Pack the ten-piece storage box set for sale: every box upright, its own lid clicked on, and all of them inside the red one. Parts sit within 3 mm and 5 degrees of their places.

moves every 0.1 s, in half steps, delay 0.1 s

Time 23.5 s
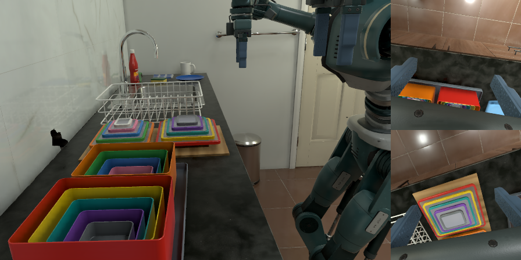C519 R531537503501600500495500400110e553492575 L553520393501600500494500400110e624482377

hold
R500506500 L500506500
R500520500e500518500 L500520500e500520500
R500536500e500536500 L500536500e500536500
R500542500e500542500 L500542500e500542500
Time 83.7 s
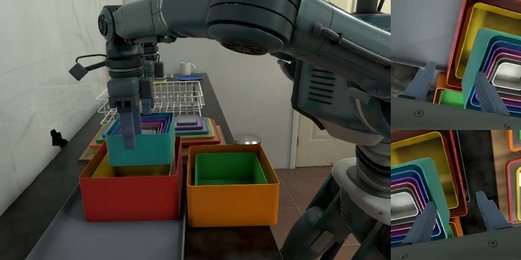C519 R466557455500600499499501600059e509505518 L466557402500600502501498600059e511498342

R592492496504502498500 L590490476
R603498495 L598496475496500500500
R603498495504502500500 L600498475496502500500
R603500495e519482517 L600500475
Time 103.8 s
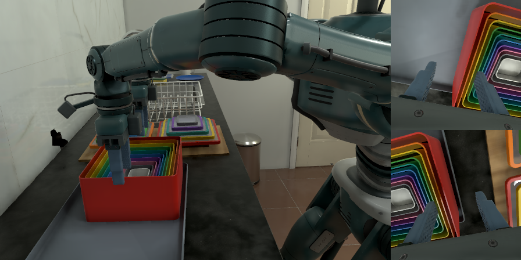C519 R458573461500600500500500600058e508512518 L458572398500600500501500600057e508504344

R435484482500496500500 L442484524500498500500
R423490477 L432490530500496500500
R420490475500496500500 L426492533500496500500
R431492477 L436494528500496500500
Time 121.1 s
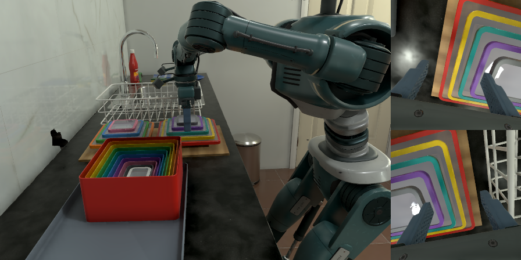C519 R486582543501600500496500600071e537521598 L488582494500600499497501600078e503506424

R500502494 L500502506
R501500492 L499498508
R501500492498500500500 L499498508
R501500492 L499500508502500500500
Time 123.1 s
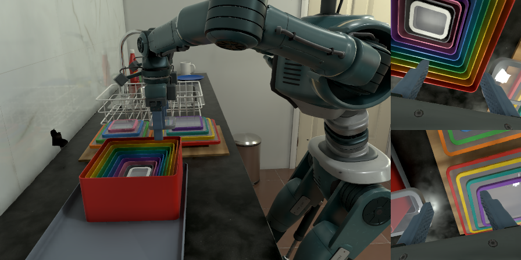C519 R470570489501600502499498600070e504511559 L472570443500600499498501600077e512500384

R469500388 L467500400
R469500390 L469500402502502498500
R469500392 L468500404e527510460
R471500396 L470502408502502500500e524508466
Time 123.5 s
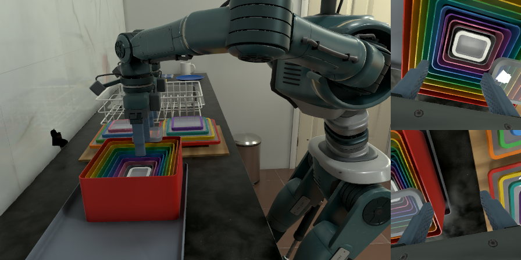C519 R464570467501600501499499600070e498512536 L464569421501600499499501600077e518504371

R478506416498502502500 L477508428
R486512443 L487514455
R494510472 L493510484
hold
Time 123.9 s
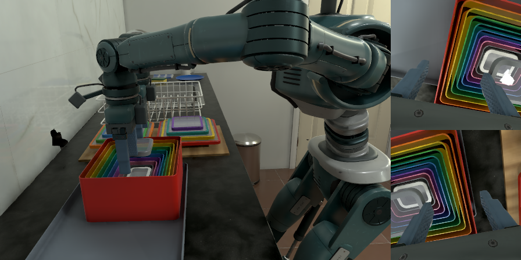C519 R460572452501600502500498600070e499515516 L460572406501600499500501600077e522506366

hold
hold
R498516494 L500516506502502500500
R500534494498502500500 L498534506502504500500
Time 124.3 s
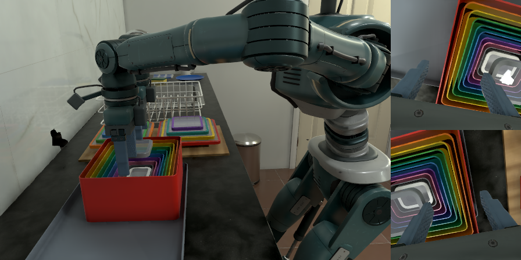C519 R460572452501600501500499600070e499515515 L460572406500600499500501600077e522506365

R500546494 L498548506
R500550496 L500552506
R500542496 L502544506
R500528496 L500528506
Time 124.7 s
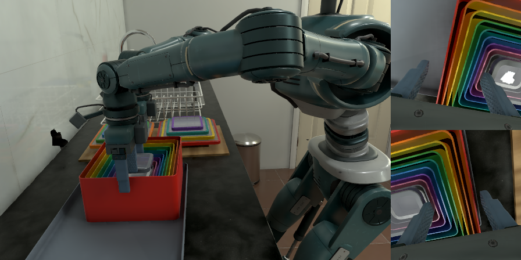C519 R460582452501600501501498600070e499520515 L459582406500600499501501600078e521510366

R500518494 L500518506
R500512494 L502514506
L502508506
hold
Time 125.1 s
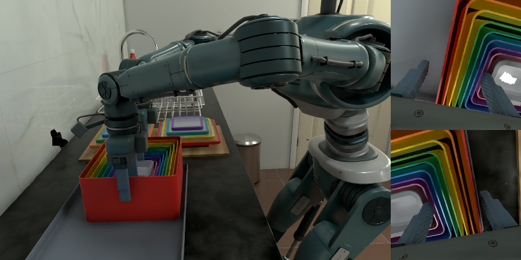C519 R459586452501600502501498600070e499522515 L459586406500600499501501600077e520513366

hold
R502500496496502500500 L502500506502502500500
R504502496 L502502506502504500500
R502502498498502500500
R500500500 L502500502
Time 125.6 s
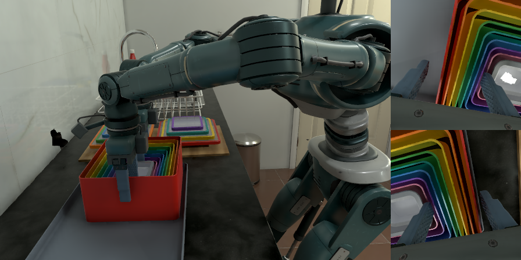C519 R460587452501600501502499600070e498523516 L459586406500600499502501600078e520513366

R500498502 L500500500
R500498502 L500500498
R498498502
hold
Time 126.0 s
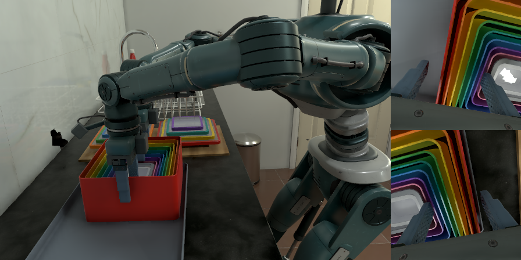C519 R460587452501600500502500600071e498523517 L459587406500600500503500600078e520513365

hold
hold
R501500488500498500508 L501498514498498500500
R503500478500496502500 L500500526498496500500
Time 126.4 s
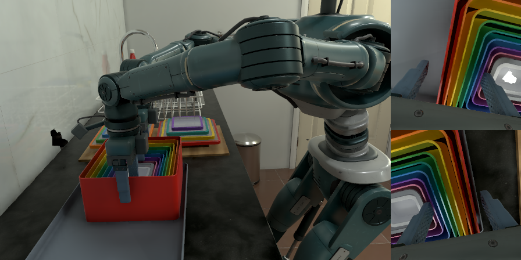C519 R460587452501600500502500600071e498522517 L459587406500600500503500600078e520513365

R503506484500496502500 L501506520
R500514496500498500500 L502512506500498500500
R500518500 L500514500
R500516500 L500516498
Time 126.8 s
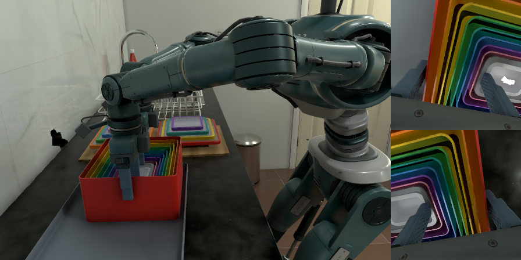C519 R460588450500600500500500600078e499523514 L460588410500600499501501600078e518513367

R500516500 L500516498
hold
hold
R502516500 L500516498
R502518500 L500518498
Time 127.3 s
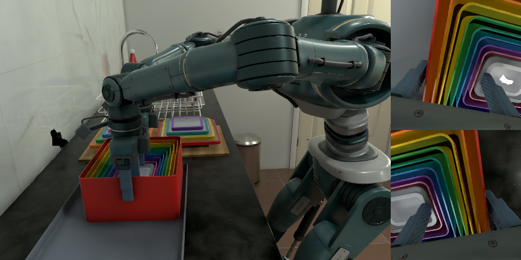C519 R460588450500600499500501600079e499524514 L460588410499600500501500600078e519514367

hold
hold
R502494500 L500492498
R502468500 L500468500e502478504
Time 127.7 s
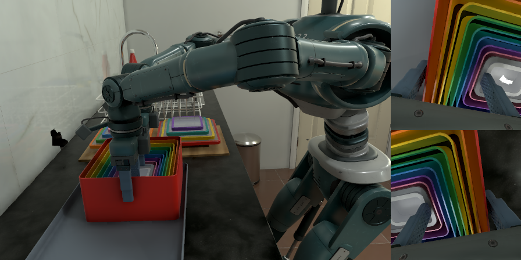C519 R460588450500600498500502600079e499524515 L460588410500600500501500600078e519514367

R500436500 L500436500e506462504
R500416504 L502416504e508462503
R497430514 L495430514
R488454525 L486456523
